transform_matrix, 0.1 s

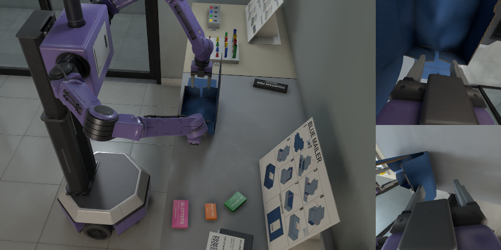R 526 -210 99, 1 58 -82, -1 -82 -58, 74. L 530 132 80, 0 0 -100, -100 2 0, 65. Base. Camera 552 -1223 1175, -4 70 -71, 100 7 2
right matrix: 1.000 -0.014 0.014 0.526 -0.019 -0.817 0.576 -0.210 0.003 -0.577 -0.817 0.099; gripper: 0.074
left matrix: -0.025 -1.000 0.001 0.530 -1.000 0.025 0.000 0.132 0.000 -0.001 -1.000 0.080; gripper: 0.065
base: 0.000 0.000 0.000

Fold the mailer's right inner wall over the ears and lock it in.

right matrix: 1.000 -0.017 0.008 0.527 -0.018 -0.809 0.588 -0.169 -0.004 -0.588 -0.809 0.107; gripper: 0.084
left matrix: -0.024 -1.000 0.001 0.530 -1.000 0.024 0.002 0.133 -0.002 -0.001 -1.000 0.073
